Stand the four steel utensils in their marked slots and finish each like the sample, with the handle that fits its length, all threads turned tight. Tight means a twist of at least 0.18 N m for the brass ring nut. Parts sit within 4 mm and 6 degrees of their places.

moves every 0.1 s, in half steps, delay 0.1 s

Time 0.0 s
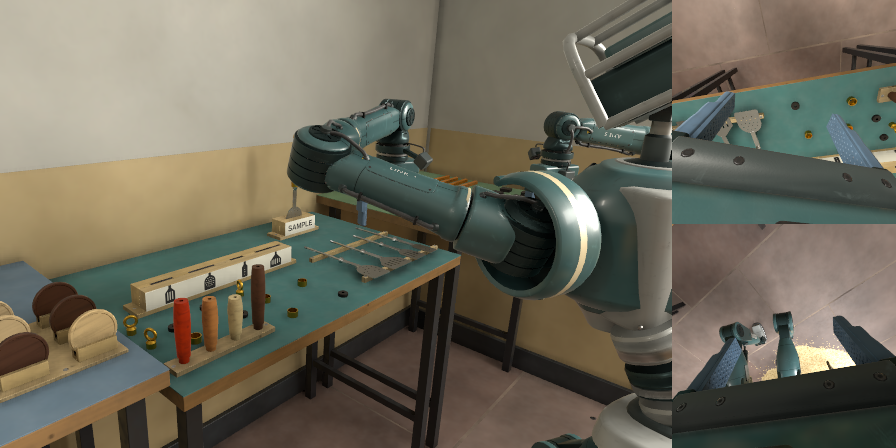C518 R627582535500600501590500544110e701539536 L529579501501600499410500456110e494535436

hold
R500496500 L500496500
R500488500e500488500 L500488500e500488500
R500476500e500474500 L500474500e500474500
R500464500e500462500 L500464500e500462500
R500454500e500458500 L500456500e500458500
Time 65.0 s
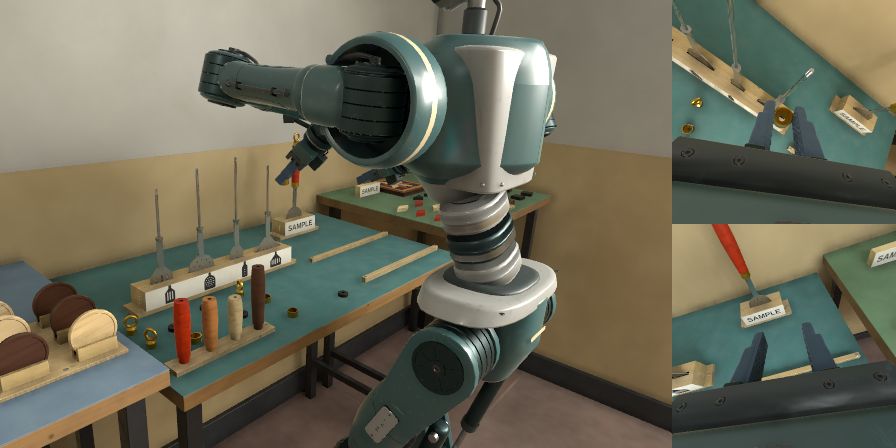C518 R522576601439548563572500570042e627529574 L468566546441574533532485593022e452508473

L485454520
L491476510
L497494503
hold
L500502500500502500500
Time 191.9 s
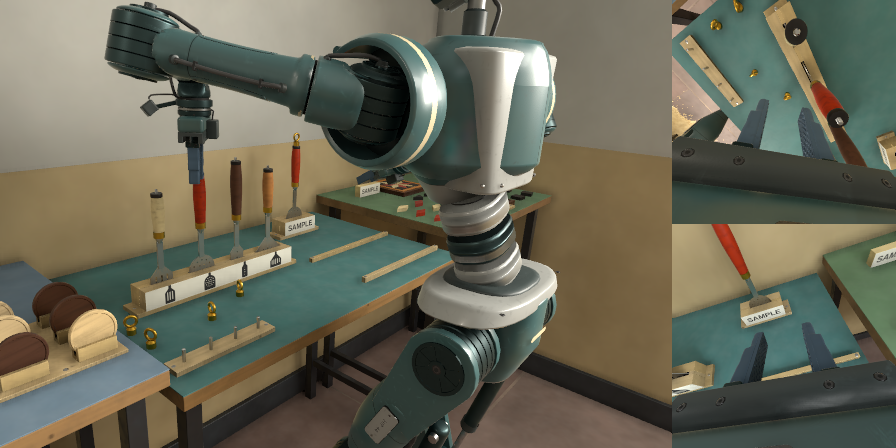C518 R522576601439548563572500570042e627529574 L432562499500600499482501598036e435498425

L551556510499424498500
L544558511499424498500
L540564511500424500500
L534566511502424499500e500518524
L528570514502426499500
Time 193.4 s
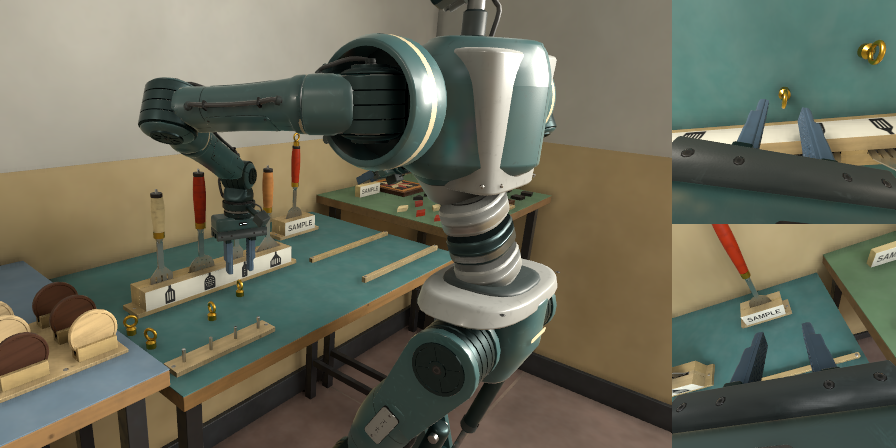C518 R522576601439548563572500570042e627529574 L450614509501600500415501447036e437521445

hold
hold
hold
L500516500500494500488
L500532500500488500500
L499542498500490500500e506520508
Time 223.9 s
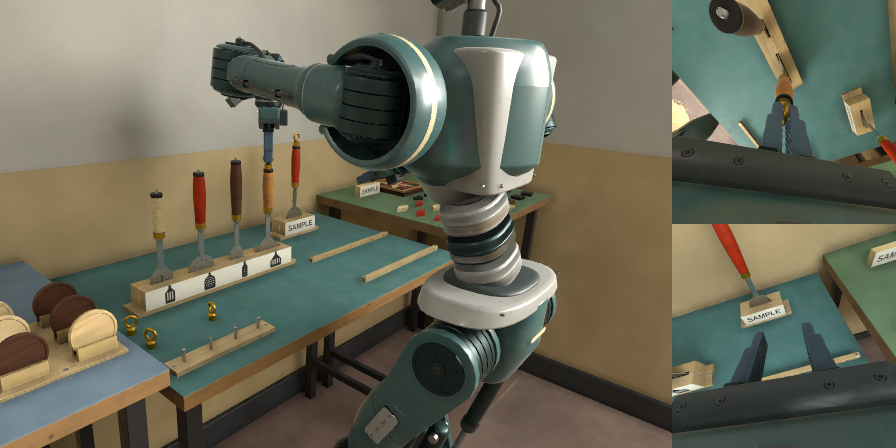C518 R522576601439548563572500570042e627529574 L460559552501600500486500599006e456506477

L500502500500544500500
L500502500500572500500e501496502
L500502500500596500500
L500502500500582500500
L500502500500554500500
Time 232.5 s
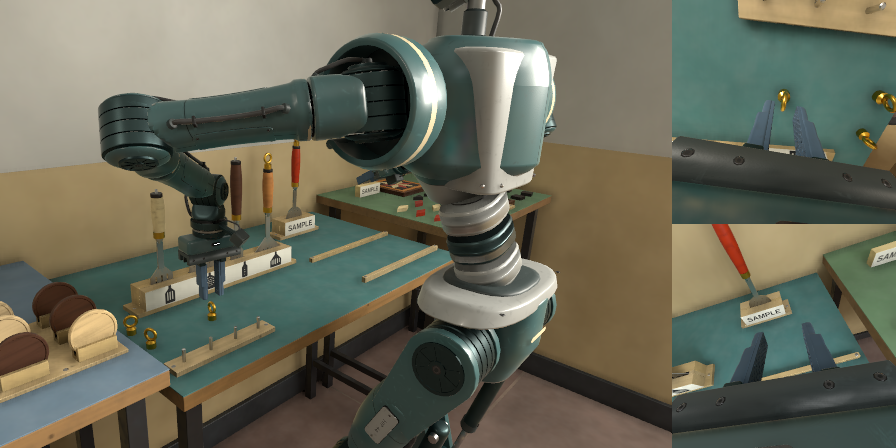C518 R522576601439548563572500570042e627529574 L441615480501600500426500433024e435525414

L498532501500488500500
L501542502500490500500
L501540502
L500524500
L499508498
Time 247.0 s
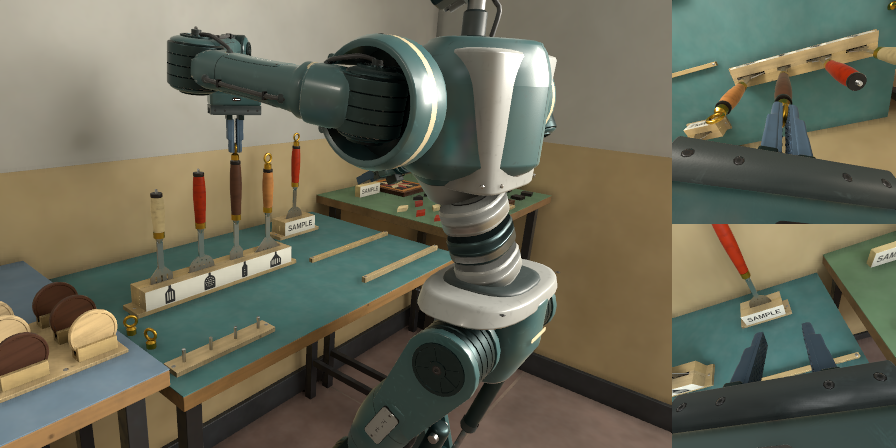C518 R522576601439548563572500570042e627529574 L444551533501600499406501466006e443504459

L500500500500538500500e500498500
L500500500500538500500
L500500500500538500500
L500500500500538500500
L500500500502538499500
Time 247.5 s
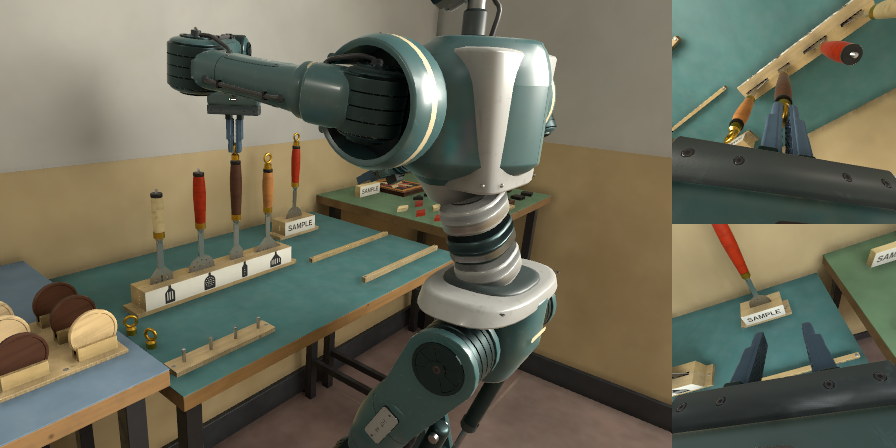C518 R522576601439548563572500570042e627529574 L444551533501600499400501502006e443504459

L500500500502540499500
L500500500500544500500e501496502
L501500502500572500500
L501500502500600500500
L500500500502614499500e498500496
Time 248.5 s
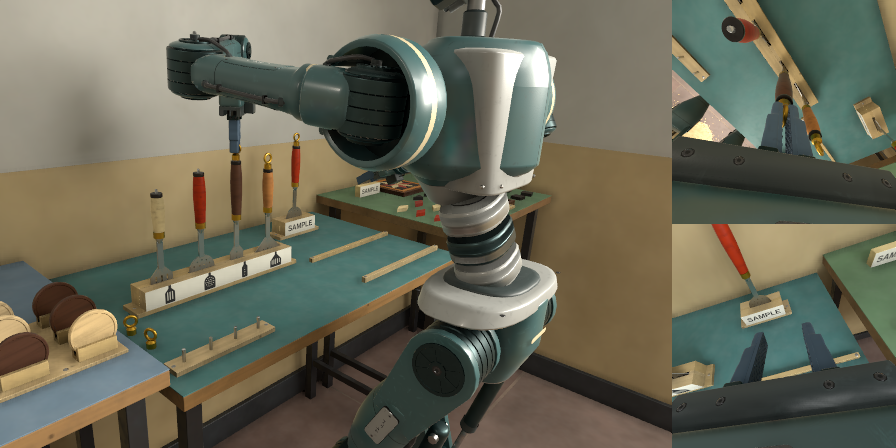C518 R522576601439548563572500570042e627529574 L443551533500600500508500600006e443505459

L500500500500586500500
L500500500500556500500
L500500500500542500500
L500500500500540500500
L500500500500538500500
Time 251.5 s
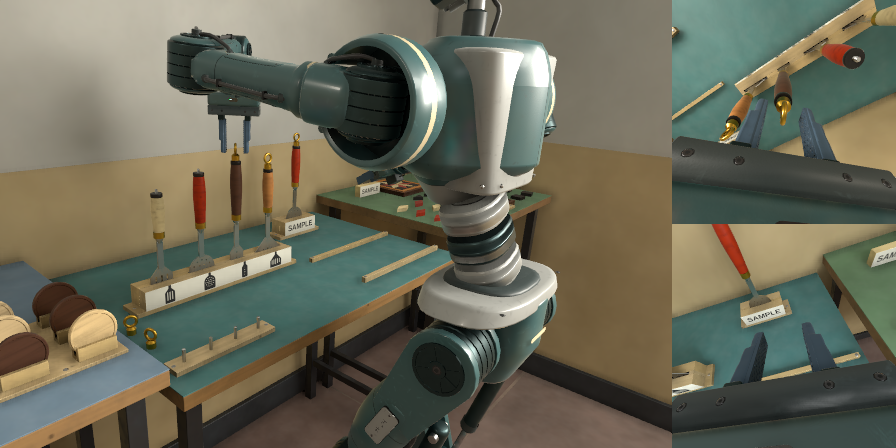C518 R522576601439549563572500570042e627529574 L443551533500600500402500481039e443503459

L500500500500382500500
L500500500500382500500e501492497
L500500500502382499500
L500498500500382500500
L500500500500382500500e501494497
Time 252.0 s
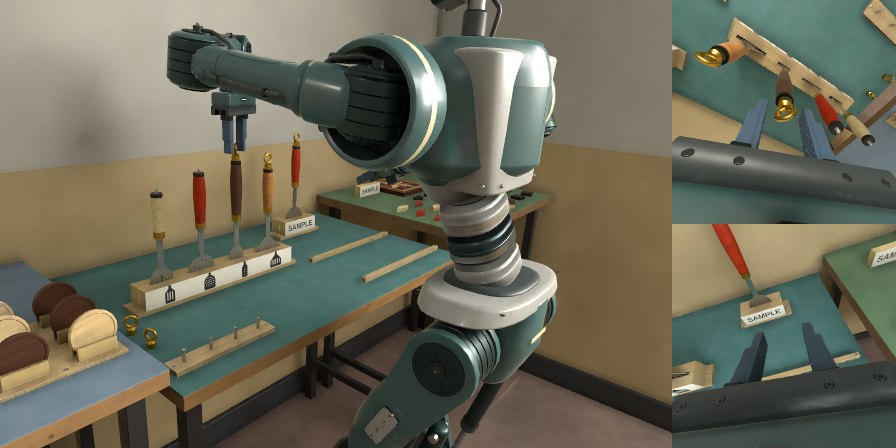C518 R522576601439548563572500570042e627529574 L443551533501600500473500404039e443502459

L500500500500382500500
L500500500500384500500
L500500500500384500500e501492497
L500500500500382500500
L500500500500390500500
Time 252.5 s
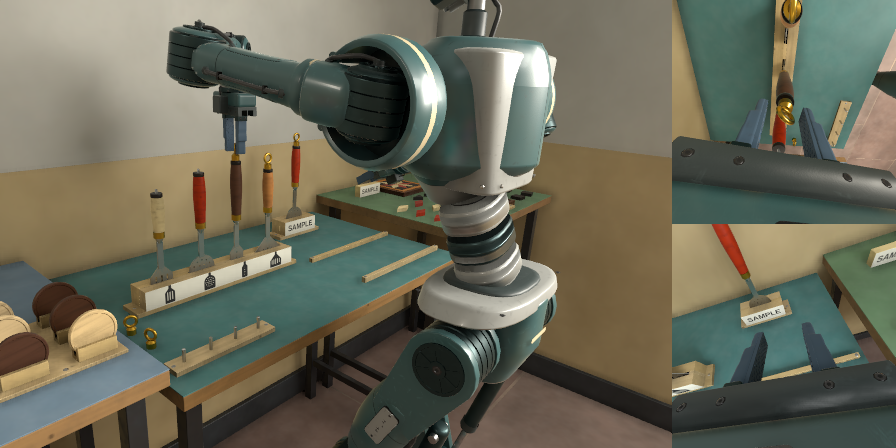C518 R522576601439548563572500570042e627529574 L444551533501600499574499433039e444501459

L500500500500430500500
hold
L500500500
hold
L500500500500500500461
L500500500500504500500
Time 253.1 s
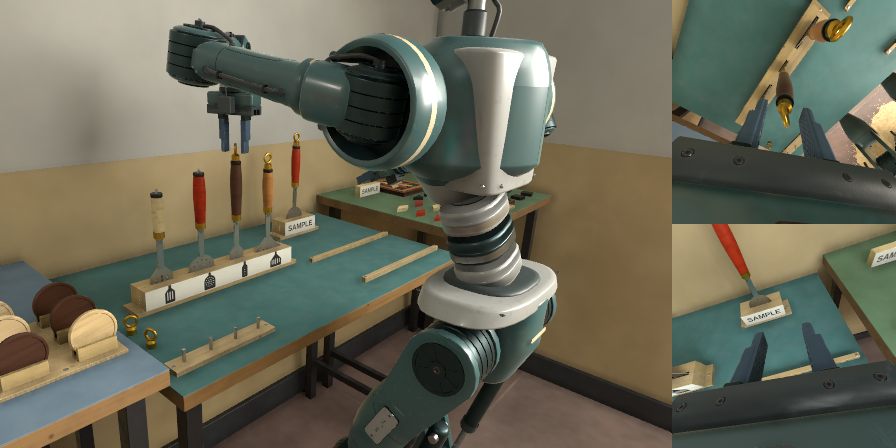C518 R522576601439548563572500570042e627529574 L444551533501600499595499469039e444500459

L500500500500514500500
L500500500500554500500e500496496
L500500500500594500500
L500500500500614500500
L500500500502618499500
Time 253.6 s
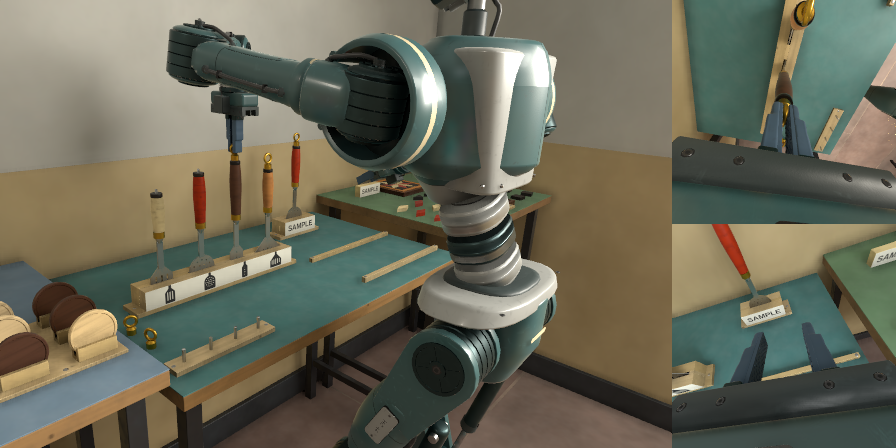C518 R522576601439548563572500570042e627529574 L444551533501600499569499427006e444500459

L502500499502618499500e497506499
L502500499500618500500
L500500500500618500500e500502500
L500500500500618500500
L500500500500618500500
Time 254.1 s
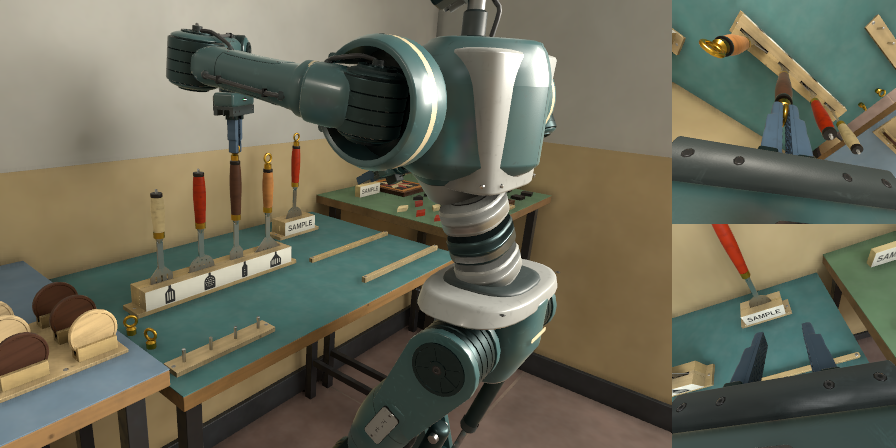C518 R522576601439548563572500570042e627529574 L444551533501600500466500406006e443502459

L500500500500618500500e500500500
L500500500500618500500
L500500500500618500500
L500500500500618500500
L500500500500618500500e500500500
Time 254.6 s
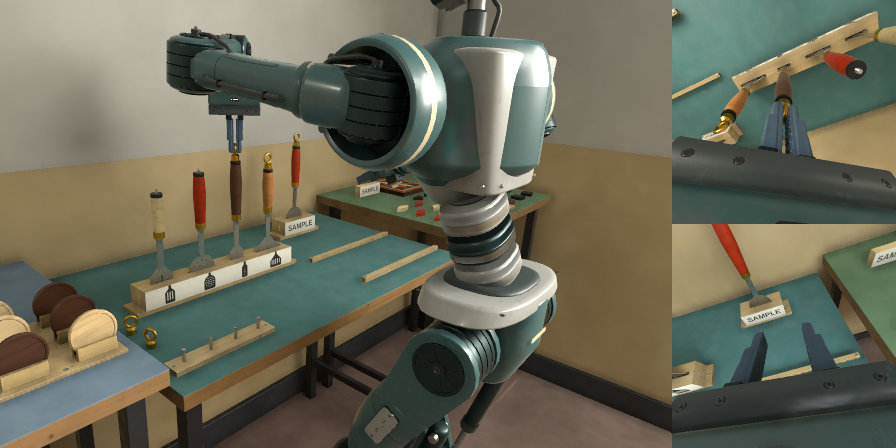C518 R522576601439548563572500570042e627529574 L444551533501600500401501489006e443504459

L500500500500618500500
L500500500500612500500
L500500500500586500500
L500500500500556500500
L500500500500542500500
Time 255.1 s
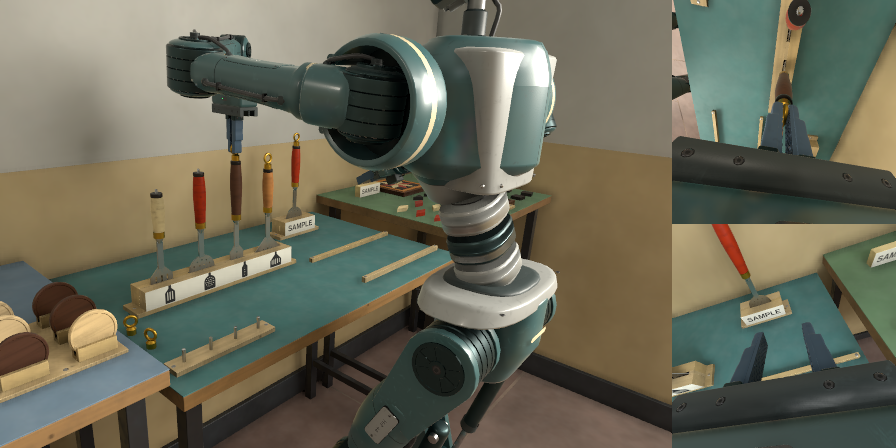C518 R522576601439548563572500570042e627529574 L443551533501600500432501574006e443505459

L500500500500540500500
L500500500500538500500e501494502
L500500500500544500500
L500500500500572500500
L500500500500600500500
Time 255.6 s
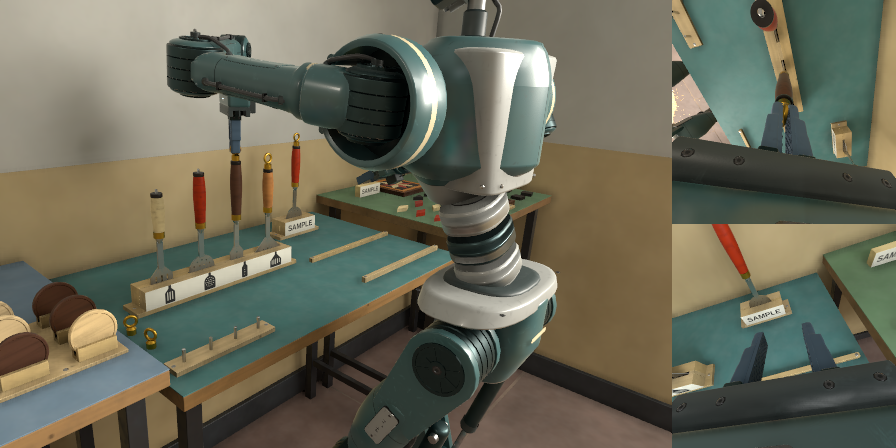C518 R522576601439548563572500570042e627529574 L443551533500600500468500595006e443505459

L501500502500614500500e501500502
L501500502500618500500
L501500502500618500500
L500500500500612500500
L500500500500586500500e500496500
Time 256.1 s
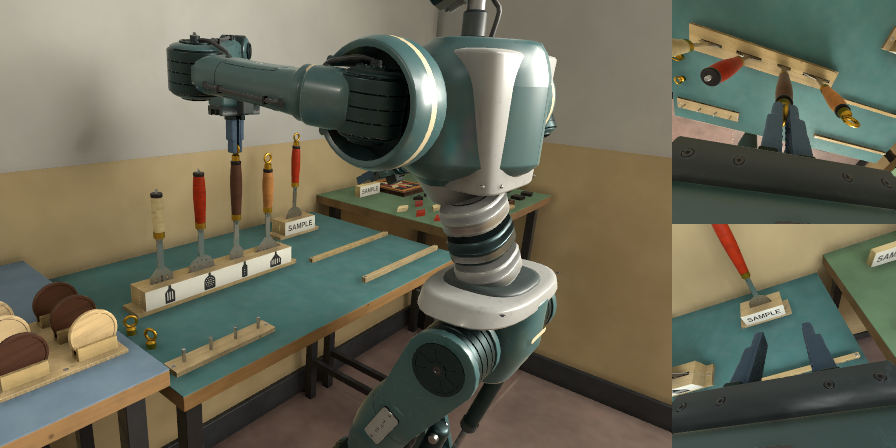C518 R522576601439548563572500570042e627529574 L443551534500600500568500574006e443506459

L500500500500556500500
L500500500500542500500
L500500500500538500500
L500500500500538500500
L500500500500536500500
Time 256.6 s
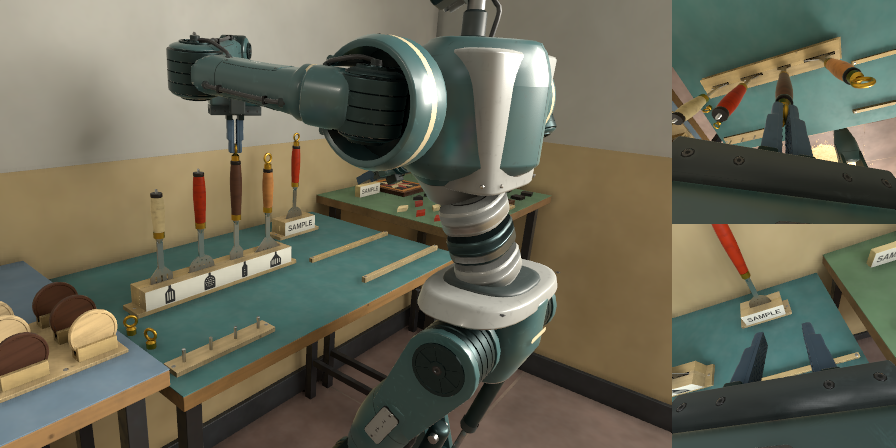C518 R522576601439548563572500570042e627529574 L444551534500600500595500532006e443506459

L500500500500522500500
L500500500500508500500
hold
hold
L500500500500496500533
L500500500500486500500
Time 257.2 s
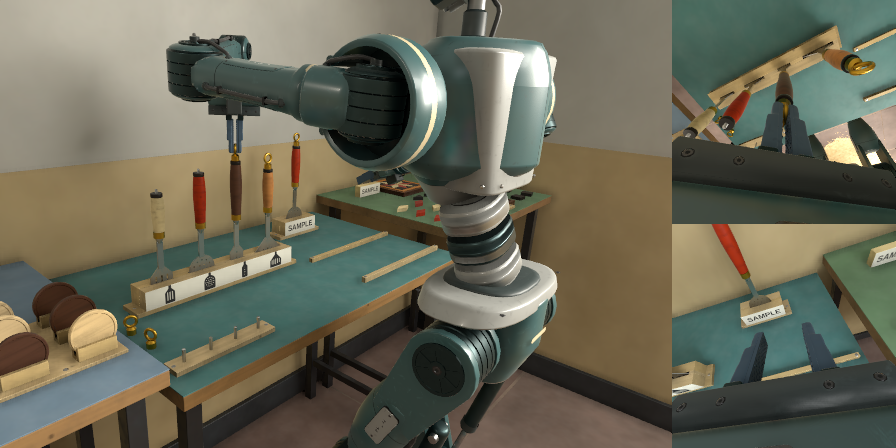C518 R522576601439548563572500570042e627529574 L444551534500600500598500518006e443506459

L500500500500446500500
L500500500500404500500e500494496
L500500500500386500500
L500500500500384500500
L500500500500382500500
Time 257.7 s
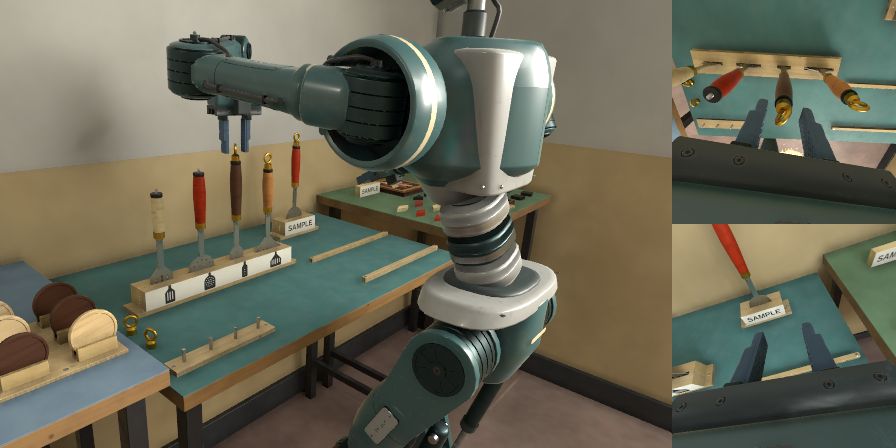C518 R522576601439548563572500570042e627529574 L443551534500600500570500571039e443505459

L500500500500382500500e500496500
L500500500500382500500
L500500500500382500500e500492496
L500502500500382500500
L500498500500382500500
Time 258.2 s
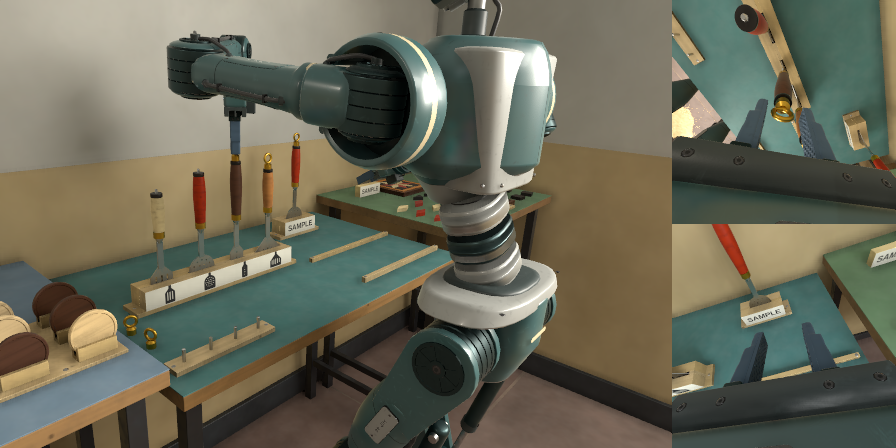C518 R522576601439548563572500570042e627529574 L444551534501600500468501595039e443505459

L500498500500382500500e500496496
L499500498500382500500
L499500498500382500500
L500500500500382500500e501494502
L500500500500384500500
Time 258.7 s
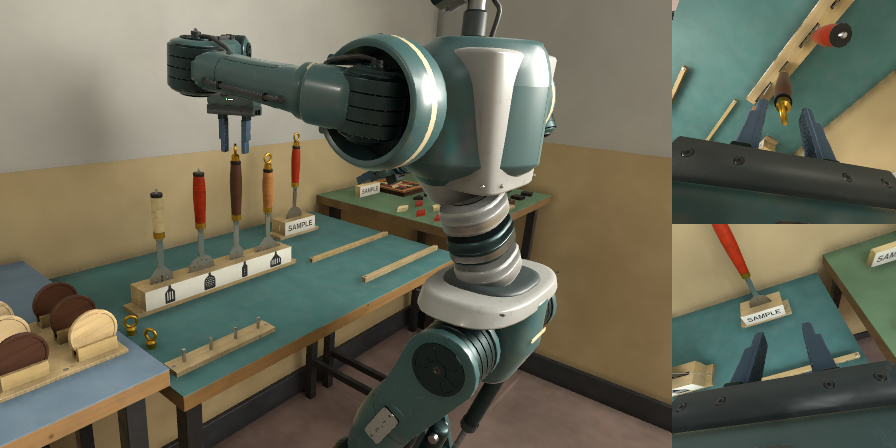C518 R522576601439548563572500570042e627529574 L444551533501600500401501513039e443504459

L500500500500384500500
L500502500500382500500e501492497
L500500500500382500500
L500498500502382499500
L500500500502382499500
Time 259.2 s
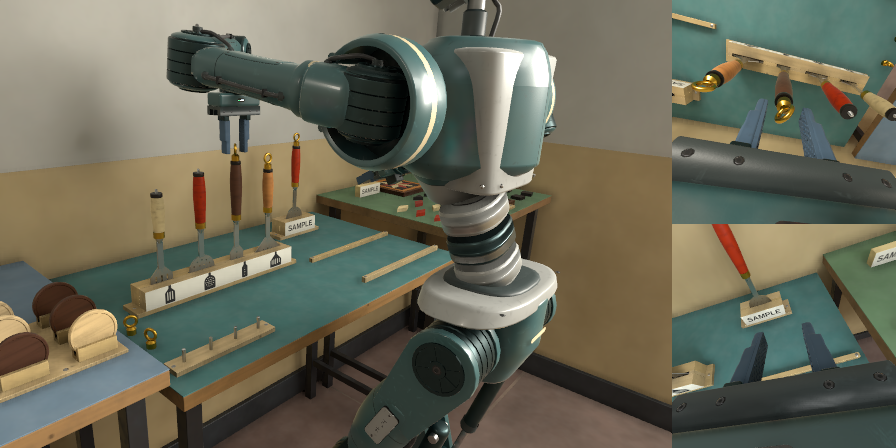C518 R522576601439548563572500570042e627529574 L443551533501600499443500418039e443502459

L500500500500382500500e501490497
L500500500500382500500
L501498502500382500500
L500502500500382500500
L500500500500382500500e501492497
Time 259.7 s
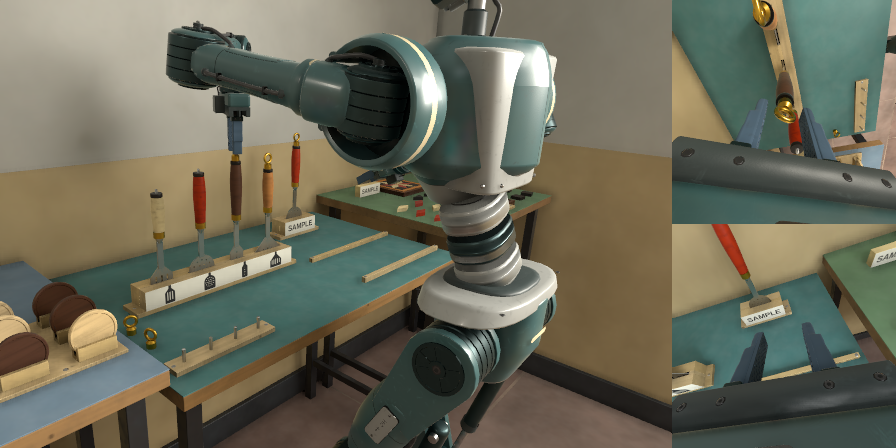C518 R522576601439548563572500570042e627529574 L444551533501600500548499412039e443501459

L500500500500390500500
L500500500500432500500
L500500500500476500500
hold
hold
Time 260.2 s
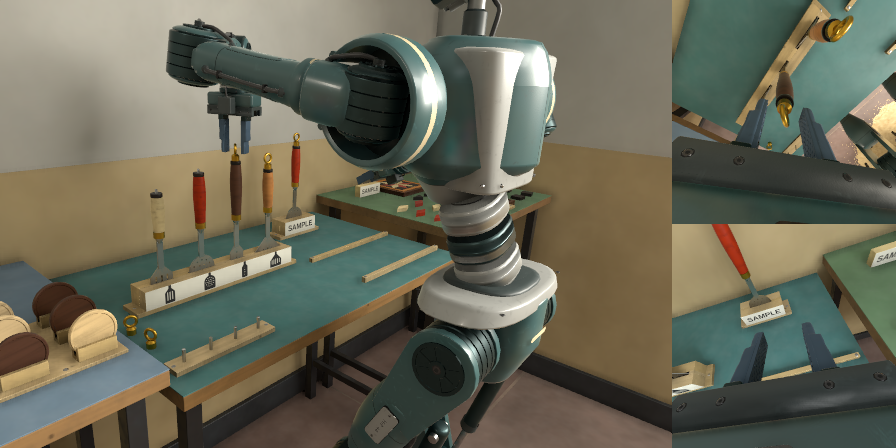C518 R522576601439548563572500570042e627529574 L444551533501600500595499469039e444500459

L500500500500504500461
L500500500500514500500
L500500500500554500500
L500500500500596500500e500502500
L500502500500614500500
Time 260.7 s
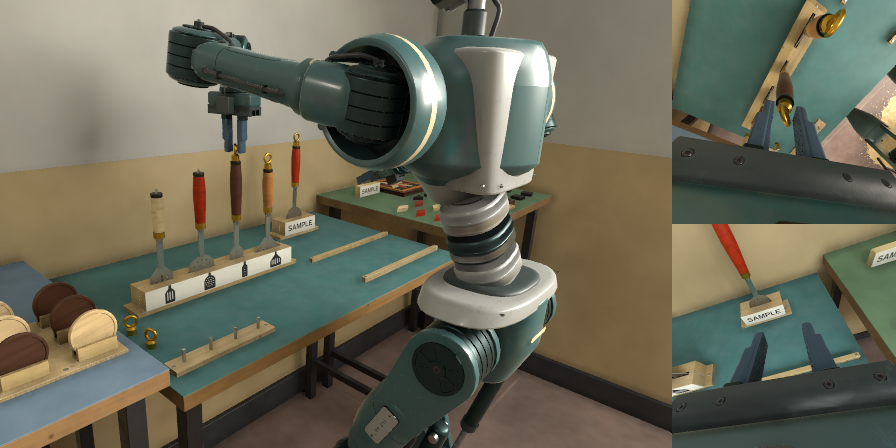C518 R522576601439548563572500570042e627529574 L444551533501600500588499452019e443501459

L502500499500616500500
L502500499500618500500e499504503
L500500500500618500500
L500500500500618500500
L500500500500618500500e499504498
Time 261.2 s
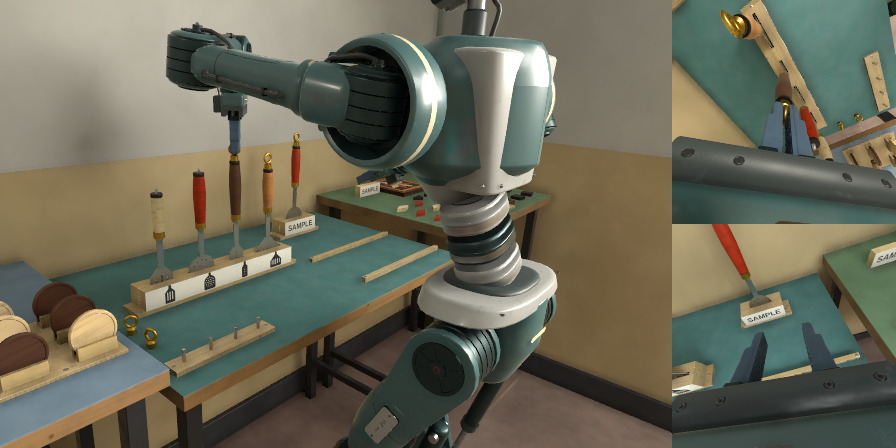C518 R522576601439548563572500570042e627529574 L444551533501600500498500400006e443502459

L500500500500618500500
L500500500500614500500
L500500500500586500500
L500500500500556500500e500498500
L500500500500542500500
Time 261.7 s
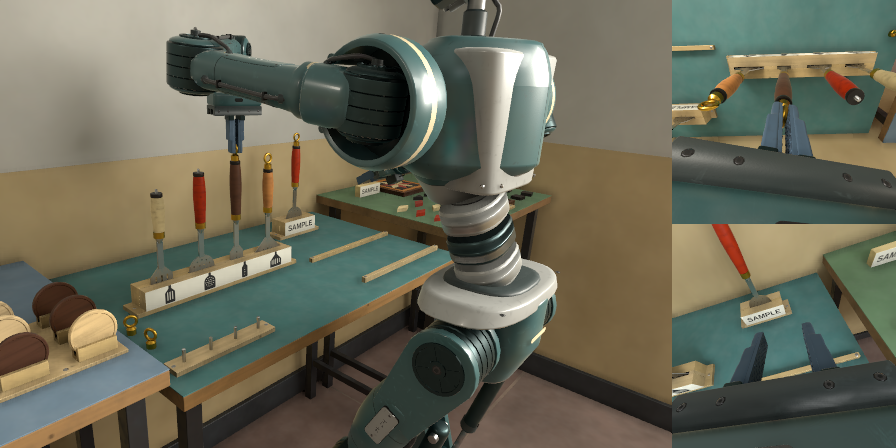C518 R522576601439548563572500570042e627529574 L444551533501600500415501448006e443504459

L500500500500538500500
L500500500500538500500
L500500500500544500500
L500500500500572500500
L500500500500600500500e500500500
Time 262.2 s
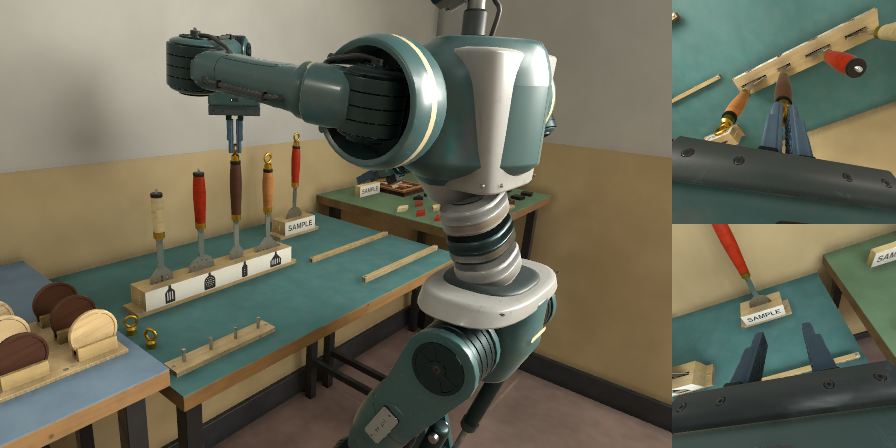C518 R522576601439548563572500570042e627529574 L444551533501600500401501485006e443504459

L498500501500614500500
L498500501500618500500
L500500500500618500500e500502500
L500500500500618500500
L500500500500618500500
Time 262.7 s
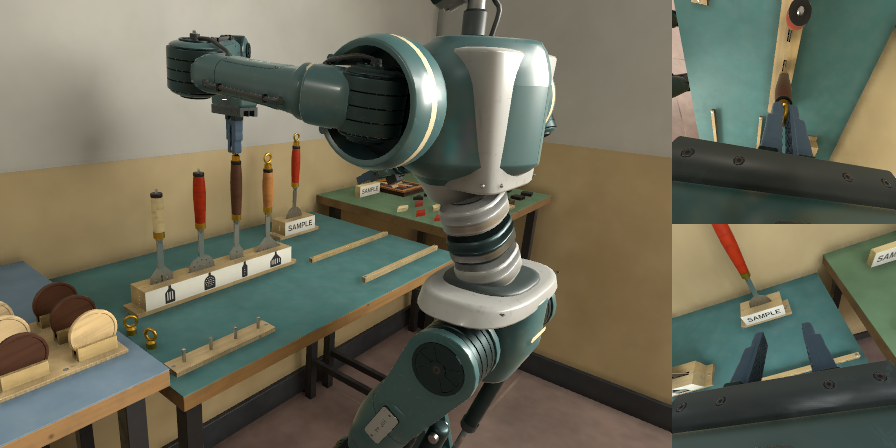C518 R522576601439548563572500570042e627529574 L443551533501600500436501577006e443505459

L501500502500612500500e501500502
L501500502500586500500
L500500500500556500500
L500500500500542500500
L500500500500540500500
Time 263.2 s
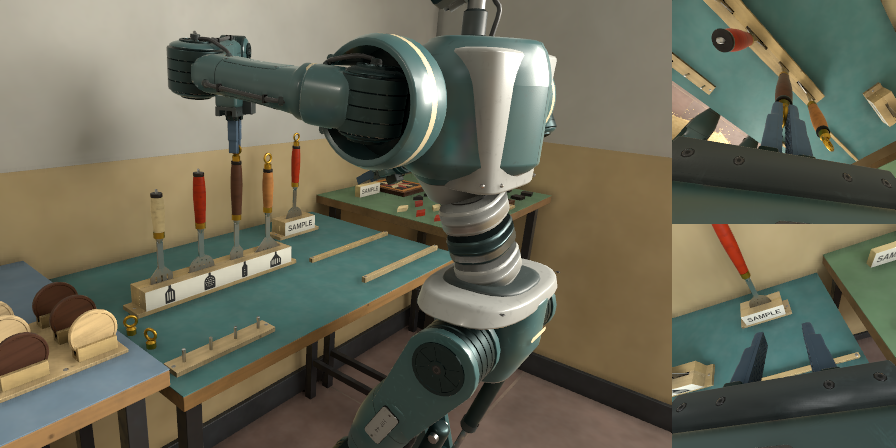C518 R522576601439548563572500570042e627529574 L443551533501600500518500598006e443505459

L500500500500538500500
L500500500500544500500
L500500500500572500500e500500500
L500500500500600500500
L500500500500614500500e500498500
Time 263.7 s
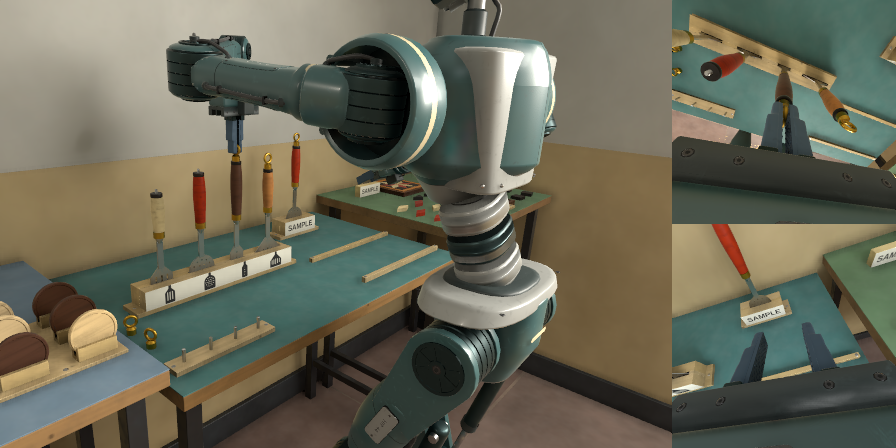C518 R522576601439548563572500570042e627529574 L443551533501600500561500579006e443506459

L501500502500610500500
L500500500500570500500
hold
L500500500
hold
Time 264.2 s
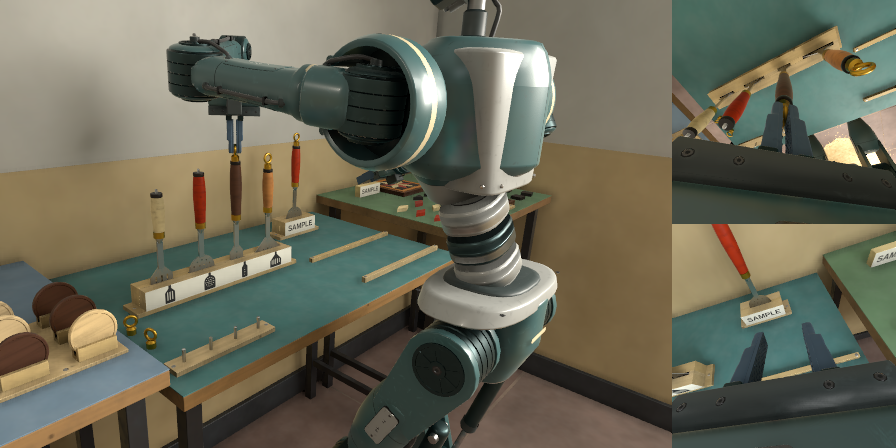C518 R522576601439548563572500570042e627529574 L443551534501600500598500518006e443506459

L500500500500500500533
L500500500500498500500
L500500500502486499500
L500500500502448499500
L500500500500410500500e500498500
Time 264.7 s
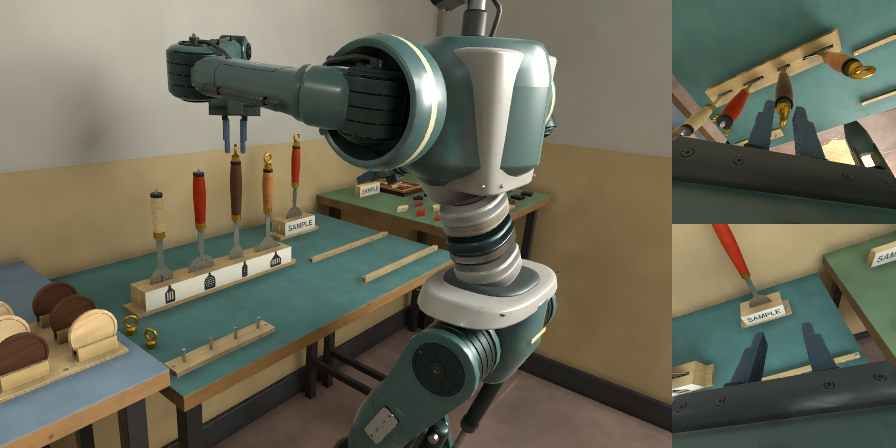C518 R522576601439548563572500570042e627529574 L443551534501600500596499527028e443506459

L500500500500392500500
L500500500500388500500e501492502
L500500500499386498500
L500500500500386500500
L502502499500388500500e500496500
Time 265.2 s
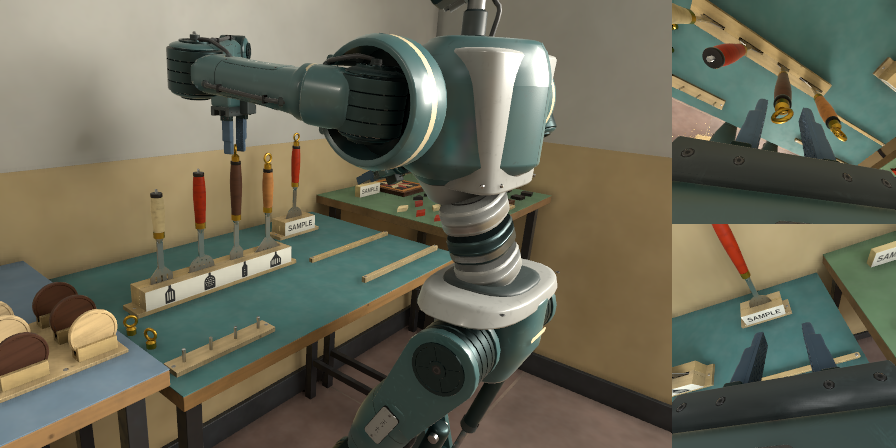C518 R522576601439548563572500570042e627529574 L443551534501600500527500596039e443505459

L499500498500388500500
L499498498500388500500
L500500500500388500500e501498502
L500500500500388500500
L500500500500386500500e501492497
